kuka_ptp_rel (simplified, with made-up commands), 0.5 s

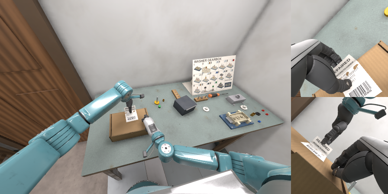R joints 17 32 -67 108 120 55 -88, 447 -81 88, 69 12 -71, 70 12 71, 0, tips 13 43 123, 22 51 125, 4 52 125. L joints 62 1 -64 66 31 -83 57, 544 -6 110, -24 -1 -97, -97 -3 24, 36, tips 15 -22 124, 21 -72 125, 4 -74 125. Torso joints 370. Base. Head -12 45. Camera 127 -17 628, 69 -15 -71, -22 -98 0

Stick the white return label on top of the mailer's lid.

L: PTP_REL {A1 0.48, A2 -0.60, A3 0.21, A4 -1.95, A5 0.18, A6 0.89, A7 -0.85}
L: GRIP(20.9)
L: SET_thumb({thumb_x -1.0, thumb_y -1.2, thumb_z 1.1})
L: SET_index({index_x 0.0, index_y 6.1, index_z 0.5})
L: SET_middle({middle_x 0.1, middle_y 9.3, middle_z 0.6})
